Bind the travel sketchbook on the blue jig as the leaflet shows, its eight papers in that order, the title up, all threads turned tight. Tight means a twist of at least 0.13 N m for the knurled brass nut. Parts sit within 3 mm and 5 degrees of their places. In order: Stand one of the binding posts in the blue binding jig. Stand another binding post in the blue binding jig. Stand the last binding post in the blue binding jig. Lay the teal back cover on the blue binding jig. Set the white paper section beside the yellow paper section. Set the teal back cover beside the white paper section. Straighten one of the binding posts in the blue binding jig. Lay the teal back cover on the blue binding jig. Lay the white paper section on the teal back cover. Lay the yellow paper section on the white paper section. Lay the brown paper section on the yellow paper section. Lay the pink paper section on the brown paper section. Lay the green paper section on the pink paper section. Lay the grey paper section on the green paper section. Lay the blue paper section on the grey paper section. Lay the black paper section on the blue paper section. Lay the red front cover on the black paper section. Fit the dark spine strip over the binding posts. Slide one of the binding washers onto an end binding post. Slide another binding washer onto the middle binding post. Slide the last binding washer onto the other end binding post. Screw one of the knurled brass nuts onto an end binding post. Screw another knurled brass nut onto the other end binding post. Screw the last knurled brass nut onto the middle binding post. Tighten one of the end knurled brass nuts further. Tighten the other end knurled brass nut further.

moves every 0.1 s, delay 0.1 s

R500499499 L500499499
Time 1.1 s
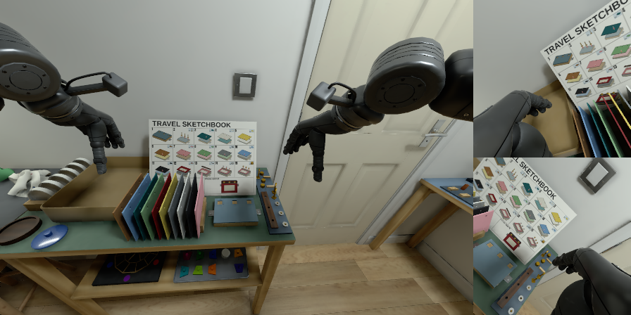C532 R544550328500600500471500596096t515488623i521606624m504606625r487607622l472604602e617507260 L428551329500600500529500404096t515512623i521394624m504394625r487393622l472396602e388539253 E483522

B499495498
B495483494
B490468488
B485455484
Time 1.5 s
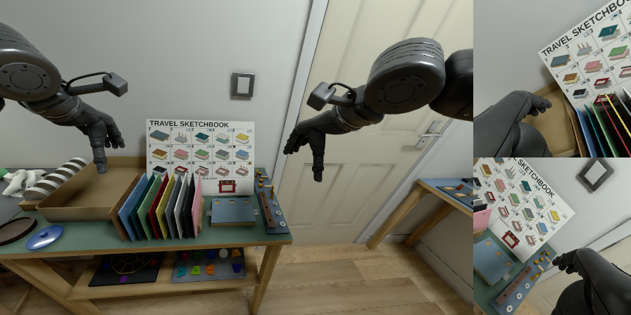C532 R545549328501600499471501596096t515488623i521606624m504606625r487607622l472604602e618507260 L429552329501600500529499404096t515512623i521394624m504394625r487393622l472396602e389539253 E483522

B484450481
B485453483
B489465487
R492498499 L491502499 B493480493
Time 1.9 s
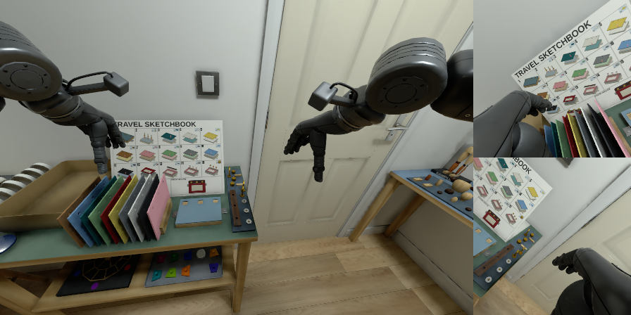C532 R544550328499600500471500596096t515488623i521606624m504606625r487607622l472604602e613508260 L428551329499600500528500404096t515512623i521394624m504394625r487393622l472396602e384539253 E483522

hold
hold
hold
hold
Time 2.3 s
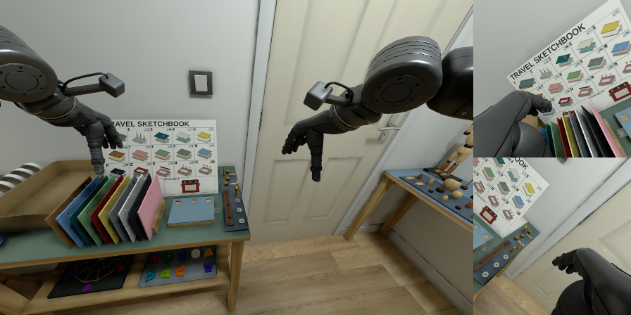C532 R543549327500600500471501596096t515488623i521606624m504606625r487607622l472604602e617506260 L427552329500600500529500404096t515512623i521394624m504394625r487393622l472396602e389540253 E483522

hold
hold
hold
hold
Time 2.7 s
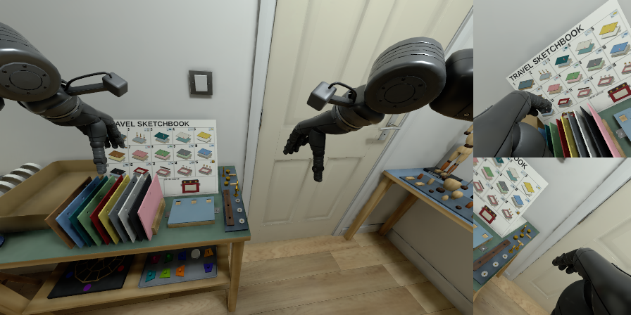C532 R544550328500600499471500596096t515488623i521606624m504606625r487607622l472604602e617507260 L428551329500600500529500404096t515512623i521394624m504394625r487393622l472396602e388539253 E483522

hold
hold
hold
E503502
E521511
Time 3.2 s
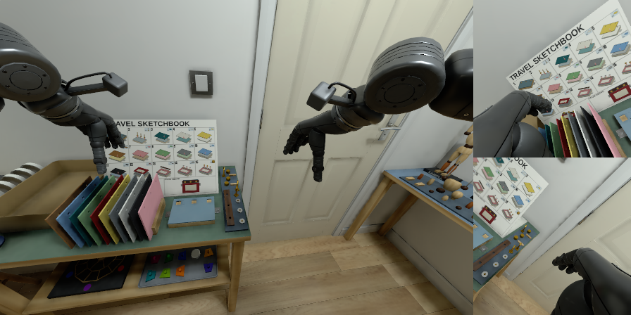C532 R544550328500600499471501596096t515488623i521606624m504606625r487607622l472604602e617507260 L428551329500600500529500404096t515512623i521394624m504394625r487393622l472396602e388539253 E483522

E548525
E573538
E579541
E562532
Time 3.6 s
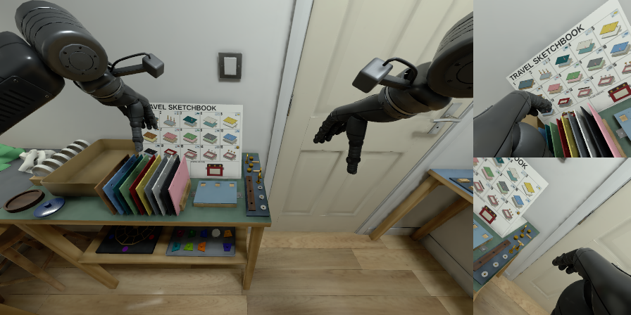C538 R563547319500600499490500599096t515488623i521606624m504606625r487607622l472604602e622504239 L449549342500600500510500401096t515512623i521394624m504394625r487393622l472396602e396537275 E494528

hold
hold
hold
hold
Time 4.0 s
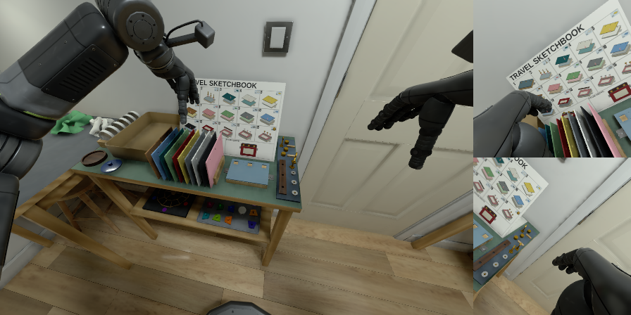C543 R578545309500600500506500600096t515488623i521606624m504606625r487607622l472604602e623502220 L469547350500600500494500400096t515512623i521394624m504394625r487393622l472396602e406535292 E504533

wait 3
Rm500497500
Ri498500500m500480498r500487501l500497502
Ri496500500m500453483r500460494l502476507
Ri495500500m502444459r502439468l506444494
Rm502460454r503449451l507439465
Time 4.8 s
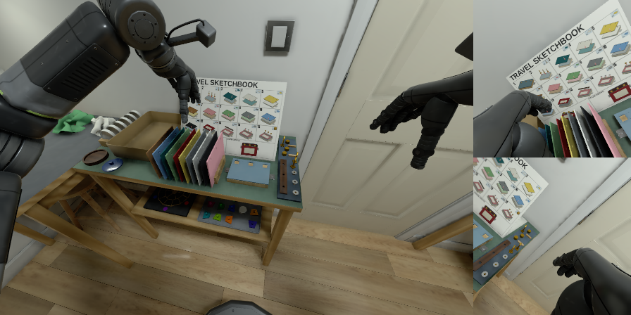C543 R578545308500600500507500600091t515488623i519606624m504583622r487590622l472598606e623502220 L470547350500600500493500400096t515512623i521394624m504394625r487393622l472396602e406535293 E504533

Ri498500500m502484467r502475453l504462454
Rr501495474l501490464
Rl500501488
Rr500500497l501500498
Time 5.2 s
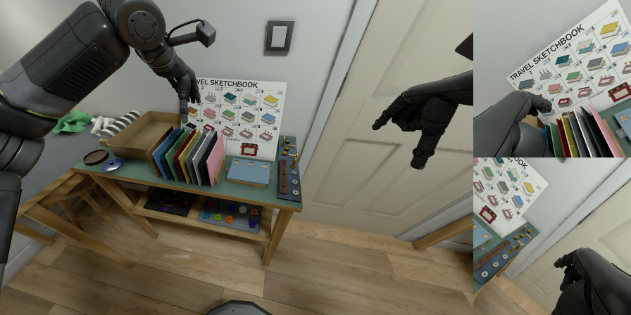C543 R578545308500600500507500600072t515488623i516605624m506543576r490540569l478538565e623502220 L470547350500600500493500400096t515512623i521394624m504394625r487393622l472396602e406535293 E504533

Rm500500499l501500498 Lm500503500
Rl501500498 Li498500500m500520498r500513502l500503502
Li496500500m500547483r500540494l502524507
Rl500501499 Li495500500m502556459r502561468l506556494
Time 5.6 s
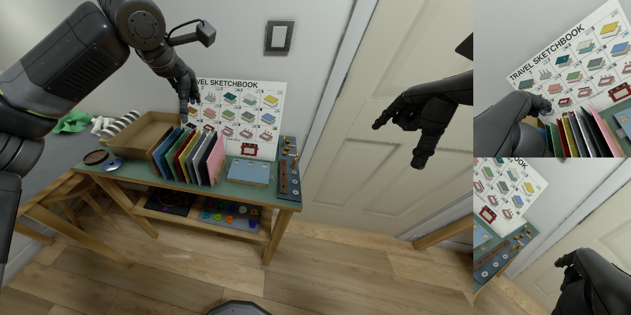C543 R578545308500600500507500600072t515488623i516605624m506543574r490540566l479538561e623502220 L470547350500600500493500400096t515512623i520394624m504407624r487401623l472398603e406535293 E504533

Lm502540454r503551450l507561465
Li498500500m502516467r502525452l504538454
Lr501505474l502510464
Ll500500488
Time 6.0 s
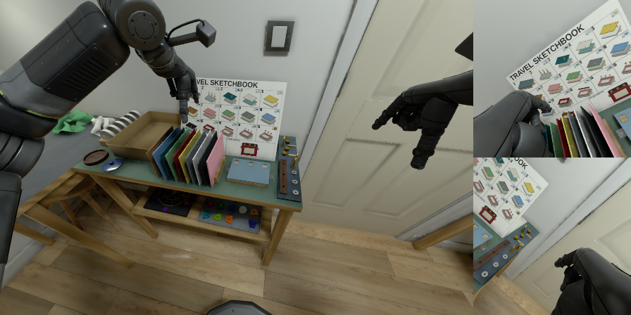C543 R578545308500600500507500600072t515488623i516605624m506543574r490540566l479539560e623502220 L470547350500600500493500400071t515512623i516395624m506457577r490460571l478462569e406535293 E504533

Rt500501500i500499500 Lt500499500i500501500r500500498l501499495
Rt500506502i500494502 L498498499501503501500t500494501i500507501
Rt500511501i500489501 L495496499502508501500t500488501i500511501
Rt500515501i500485501 L492497499503513502500t500485501i500514501
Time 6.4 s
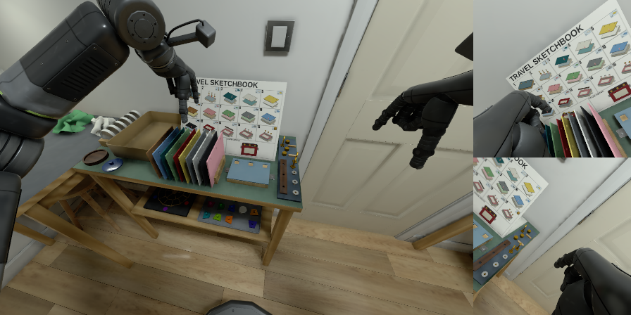C543 R578545308500600500507500600067t515491624i516602625m506543574r490540566l479539560e623502220 L470547350499600500491500400065t515508624i516400625m506457575r490460567l479461560e406535293 E504533

Ri500488500 L491499499504515502500t500487500i500514500
Rt500510500i500490500 L490502499504517503500t500488500i500513500
Rt500512500i500488500 L490505499504518503500t500486500i500513500
Rt500512500i500488500 L490507500504519503500t500486500i500512500
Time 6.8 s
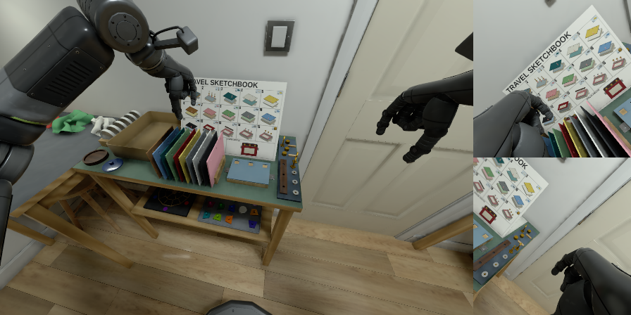C543 R578545308500600500507500600043t515506625i516586626m506543574r490540566l479539560e623502220 L466547351496600506471504404040t515492624i516417625m506457575r490460566l479461560e402537291 E504533

Rt500510500i500489500 L490508500505519503500t500489500i500512500
Rt500509500i500488500 L490508499505519503500t500491500i500511500
Rt500509500i500488500 L489508499505519503500t500492500i500511500
Rt500509500i500494500 L489507499504518503500t500491500i500511500
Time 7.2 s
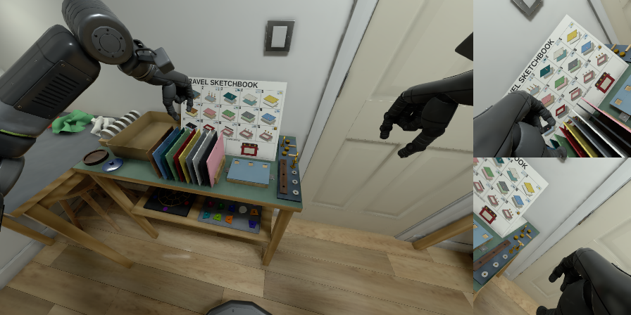C543 R578545308500600500507500600023t515519625i516570626m506543574r490540566l479539560e623502220 L463550351494599513448508415019t515478624i516432625m506457575r490460566l479461560e396542287 E504533

Rt500510500i500494500 L489508500504518504500t500490500i500505500
Rt500503499i500495499l500500499 L489508500504519504500t500491500i500505500
Rt500501500i500498500 L489508499504519503500t500498499i500504499m500500499r500500499l500500499e489508491
Rt500501500i500499500 L489508499504519503500t500501500i500501500e490507491
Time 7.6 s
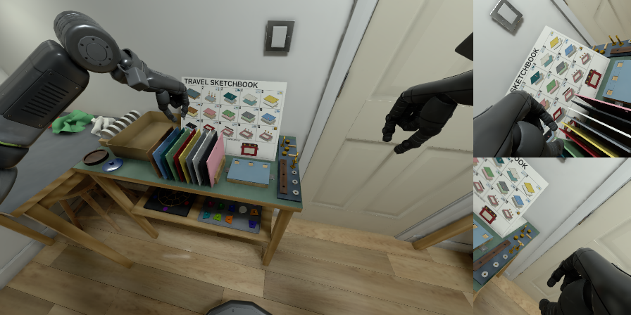C543 R578545308500600500507500600010t515528624i516562625m506543574r490540566l478539560e623502220 L459553352494598520428509431004t515467625i516440626m506457575r490460566l479461560e392546284 E504533

Rt500506499i500495499m500500499r500501499 L490508499505519503500t500499500i500501500
Rt500503500i499500500m500501500r500501500l501500500 L490508500505519503500t500493499i501505499m500500499r500499499l500500499
L490508500505519503500t500499500i500500501
Rm500500501 L489508500504519503500t500499500i500501500m500500501r500500501l500500501
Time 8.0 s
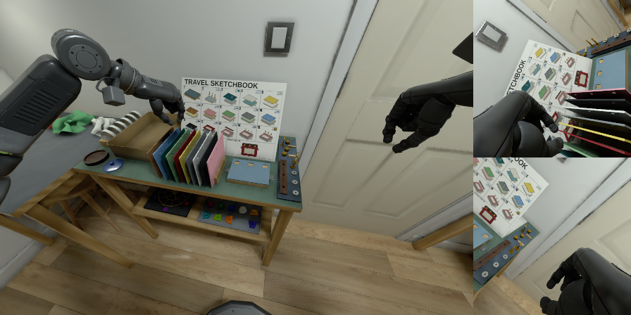C543 R578545309500600500507500600006t515531624i515561625m506544574r490540566l479539559e623503220 L455557352496596527413510451000t515464624i516444625m506457574r490460565l479461559e388549282 E504533

Ri500501500 L489508499504519503500i500497501
L489507499504519503500i500499500
L489508499505519504500
L489507500505518504500
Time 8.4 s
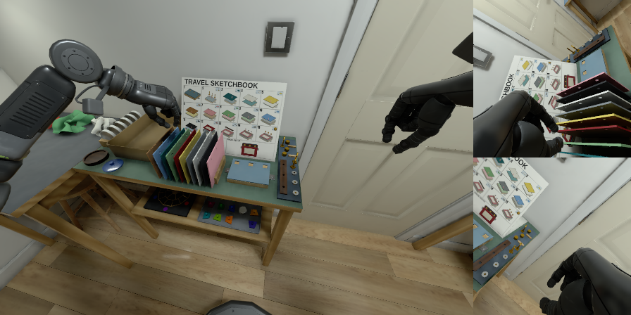C543 R578545309500600499507501600008t515530625i515562625m506544575r490541566l479539559e623503220 L451560353499594533404508475001t515465624i516442626m506457575r490460566l478461560e387552280 E504533

L489508500505518504500
L489508500504518503500
L490508499504518503500
L491508499503516503500
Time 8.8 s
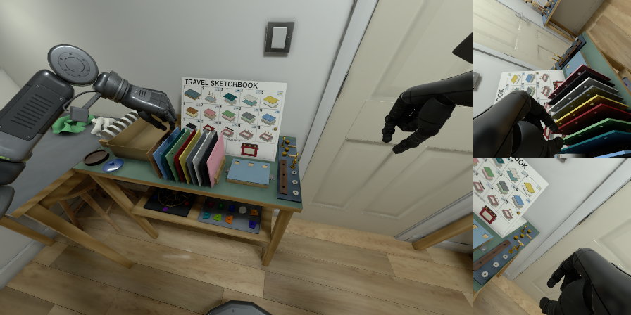C543 R578545309500600500507500600008t515530625i515562625m506544575r490541566l479539559e623503220 L447564353504592538400504499001t515465624i516442626m506457575r490460566l478461560e387555280 E504533

L492509499503514503500
L494510500503512502500e500502500
L495511500502509502500
L497508500502506501500
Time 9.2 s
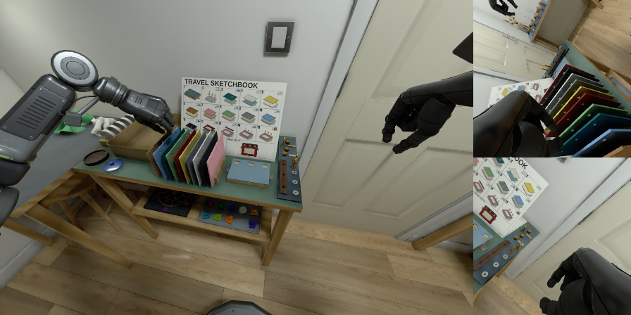C543 R578545309500600500507501600008t515530625i515562625m506544575r490541566l479539559e623502220 L444567353508591541401501517001t515465624i516442626m506457575r490460566l478461560e387556280 E504533

L498504499
hold
hold
hold
hold
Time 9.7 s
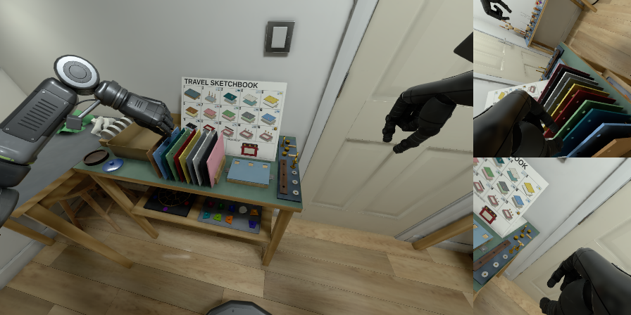C543 R578545309500600500507500600008t515530625i515562625m506544575r490541566l479539559e623502220 L444569353509590542402500521001t515465624i516442626m506457575r490460566l478461560e387557279 E504533

hold
R500499498 L500498498
R500498498
hold
L500498499
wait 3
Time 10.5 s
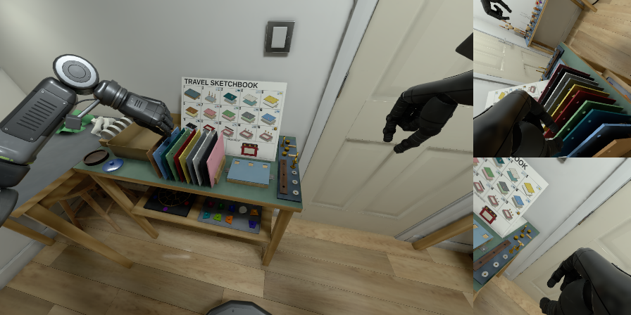C543 R578545308500600500507500600008t515530625i515562625m506544575r490541566l479539559e623502220 L444569353509590542402500521001t515465624i516442626m506457575r490460566l478461560e387557279 E504533

R503499498501500501500
R509500497502500502500
R517500496505500504500e513519486
R523502495507500506500e517527480
R524505494508499509500e520536477
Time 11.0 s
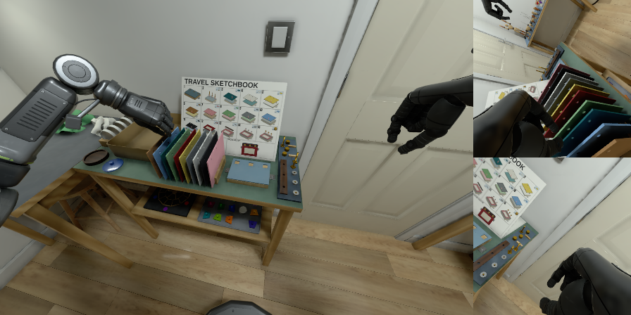C543 R581545308497600502507498600008t515530625i515562625m506544575r490541566l479539559e626506217 L444569353509590542402500521001t515465624i516442626m506457575r490460566l478461560e387557279 E504533

R521509495509498511500e523546480
R514512497510495511500e523553485
R505514500511493511500e520557492
R494515503512490511500e516558500
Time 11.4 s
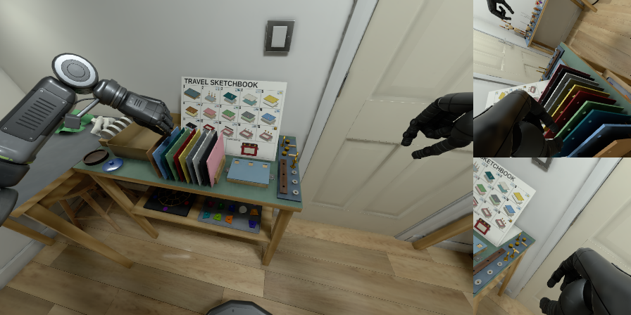C543 R588548307484598514505487599008t515530625i515562625m506544575r490541566l479539559e634522210 L444569353509590542402500521001t515465624i516442626m506457575r490460566l478461560e386557280 E504533

R484513506511489510500
R477509507511488508500
R475506507509488506500
R476503505508490505500
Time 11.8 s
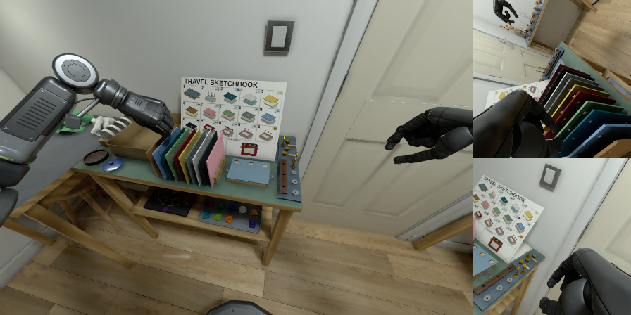C543 R583553310468592524494473596008t515530625i515562625m506544575r490541566l479539559e639543211 L444569353509590542402500521001t515465624i516442626m506457575r490460566l478461560e386557280 E504533

R482501503505493503500e502521514
R490500501e501510508
Re500505504
R499499499500500500500
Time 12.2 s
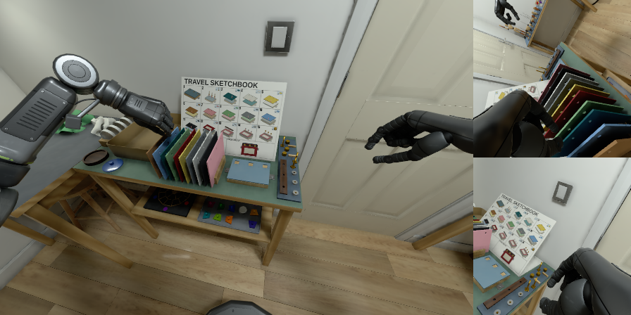C543 R576554312462588528486465593008t515530625i515562625m506544575r490541566l479539559e639552217 L444569353509590542402500521001t515465624i516442626m506457575r490460566l478461560e386557279 E504533

hold
R500499499
hold
R502500501 L500499499
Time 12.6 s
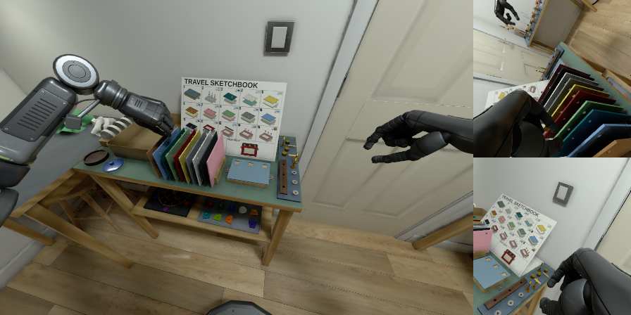C543 R575554312462588527485465593008t515530625i515562625m506544575r490541566l479539559e639553217 L444569353509590542402500521001t515465624i516442626m506457575r490460566l478461560e386557279 E504533

R505501506500500501500
R510504514
R514508522500499501500e498522520
R515513531500498501500e496526527
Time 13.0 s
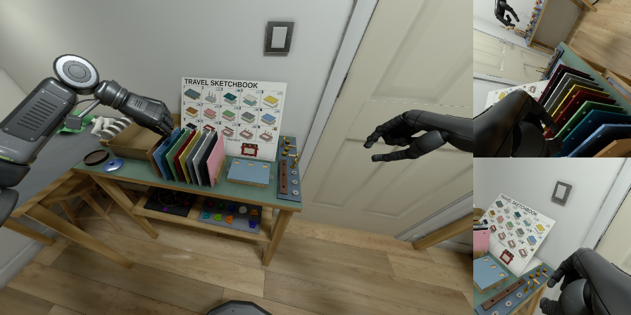C543 R577555314461588527486465593008t515530625i515562625m506544575r490541566l479539559e639555219 L444569353509590542402500521001t515465624i516442626m506457575r490460566l478461560e387557280 E504533

R512519538499497500500e493527535
R505525544498495497500e488527547
R495529548496492494500e483524555
R484531550496489491500e478518561
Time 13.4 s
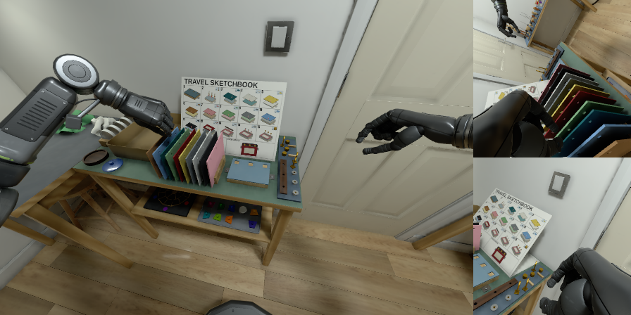C543 R582562328460588524482466592008t515530625i515562625m506544575r490541566l479539559e637565232 L444569353509590542402500521001t515465624i516442626m506457575r490460566l478461560e386557279 E504533

R474531549495486489500e473510563
R467529546496485486500e469503562
R463524541496485484500e467494558
R463518534497486482500e467488552
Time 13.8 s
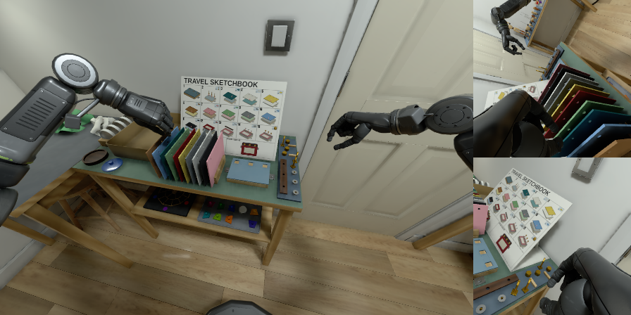C543 R574574346469594512462476590008t515530625i515562625m506544575r490541566l479539559e627570255 L444569353509590542402500521001t515465624i516442626m506457575r490460566l478461560e386557279 E504533

R466513528498487482500e468485545
R472508522499488484500e471485535
R480504515500491488500e478487525
R488502508500494492500e485491516
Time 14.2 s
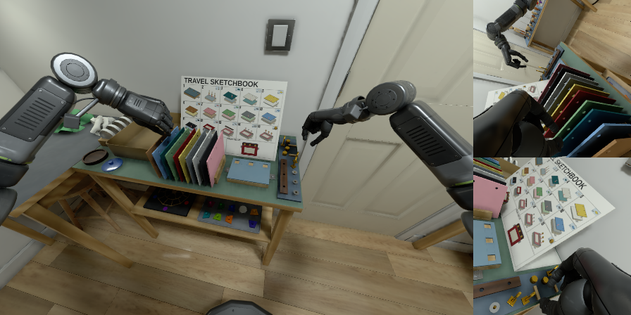C543 R562580357489599504443490582008t515530625i515562625m506544575r490541566l479539559e615564272 L444569353509590542402500521001t515465624i516442626m506457575r490460566l478461560e387557279 E504533

R495501503
hold
hold
hold
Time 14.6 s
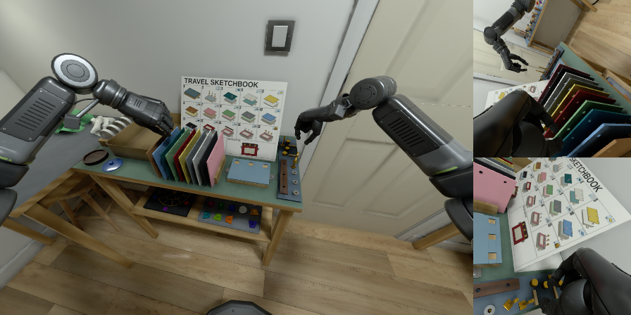C543 R559581360497600504438495578008t515530625i515562625m506544575r490541566l479539559e612562276 L444569353509590542402500521001t515465624i516442626m506457575r490460566l478461560e387557279 E504533

hold
R501510499
R501521500500500499500
R502529500
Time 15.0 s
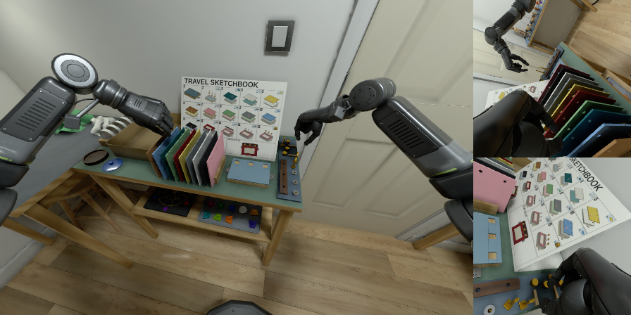C543 R559583360496600504438495578008t515530625i515562625m506544575r490541566l479539559e612563276 L444569353509590542402500521001t515465624i516442626m506457575r490460566l478461560e387557279 E504533

R502528501
R502527500
R501525500
R500522500501500500500
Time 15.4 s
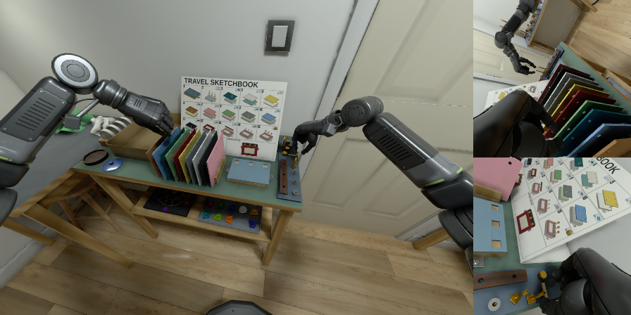C543 R560594360497600504438495578008t515530625i515562625m506544575r490541566l479539559e612568275 L444569353509590542402500521001t515465624i516442626m506457575r490460566l478461560e386557279 E504533

R500520499
R500512499
R500505499
hold
